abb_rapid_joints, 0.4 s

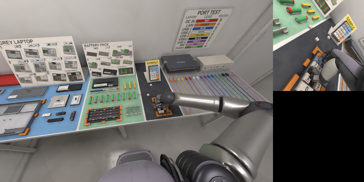R joints 109 70 45 123 -130 -52 73, 435 -218 27, -15 1 -99, 99 -7 -15, 13, tips 14 21 91, 15 57 90, 6 37 62, -8 34 56. Torso joints 755. Base. Head -8 52. Camera 123 -12 621, 61 -8 -79, -14 -99 0
MoveAbsJ [109.1,70.0,45.4,123.2,-130.3,-52.1,73.3], vmax, fine, tool0;
g_MoveTo 13.4;
Set_thumb [14.1,20.7,90.8];
Set_index [14.5,56.8,90.2];
Set_middle [5.5,36.6,61.9];
Set_ring [-8.0,33.8,55.8];
Set_torso [755.1];
Set_base [0.0,0.0,0.0];
Set_head [-8.0,52.1];

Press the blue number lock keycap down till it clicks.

MoveAbsJ [107.4,69.1,44.7,122.2,-131.6,-50.8,74.6], vmax, fine, tool0;
g_MoveTo 14.9;
Set_thumb [14.6,20.6,90.9];
Set_index [12.9,60.3,94.3];
Set_middle [5.5,36.7,61.6];
Set_ring [-8.0,33.8,55.9];
Set_base [0.0,0.1,0.0];
